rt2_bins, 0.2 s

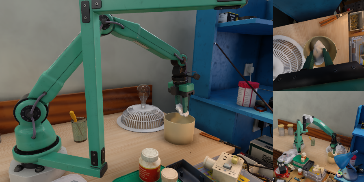R 363 -444 141, 9 -12 -99, -68 -73 2, 28. Camera -397 -440 396, 94 26 -23, 27 -96 0

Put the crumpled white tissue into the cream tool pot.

0 129 128 104 135 134 128 193
